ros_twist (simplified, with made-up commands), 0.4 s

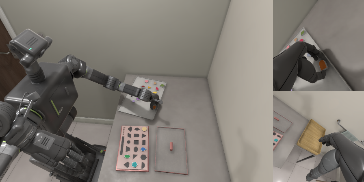R 313 -340 498, 0 0 -100, 100 0 0, 96, tips 15 -12 123, 21 106 124, 4 106 125, -13 107 122, -28 104 102. L 508 315 31, 0 0 -100, -35 -94 0, 38, tips 15 -20 124, 24 -73 126, 7 -73 125, -10 -40 66, -21 -39 59. Base. Camera 590 -538 1019, -17 70 -70, 98 19 -4

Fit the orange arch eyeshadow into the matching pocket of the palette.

right_twist: {linear: {x: 0.000, y: 0.000, z: 0.000}, angular: {x: 0.00, y: 0.00, z: 0.00}}
right_gripper: {position: 0.096}
right_thumb: {thumb_x: 0.000, thumb_y: 0.000, thumb_z: 0.000}
right_index: {index_x: 0.000, index_y: 0.000, index_z: 0.000}
right_middle: {middle_x: 0.000, middle_y: 0.000, middle_z: 0.000}
right_ring: {ring_x: 0.000, ring_y: 0.000, ring_z: 0.000}
right_little: {little_x: 0.000, little_y: 0.000, little_z: 0.000}
left_twist: {linear: {x: 0.001, y: 0.002, z: -0.027}, angular: {x: 0.00, y: 0.00, z: 0.00}}
left_gripper: {position: 0.030}
left_thumb: {thumb_x: 0.000, thumb_y: -0.013, thumb_z: 0.000}
left_index: {index_x: 0.000, index_y: 0.016, index_z: 0.000}
left_middle: {middle_x: 0.000, middle_y: 0.013, middle_z: 0.000}
left_ring: {ring_x: 0.000, ring_y: 0.000, ring_z: 0.000}
left_little: {little_x: 0.000, little_y: 0.000, little_z: 0.000}
cmd_vel: {linear: {x: 0.000, y: 0.000}, angular: {z: 0.000}}
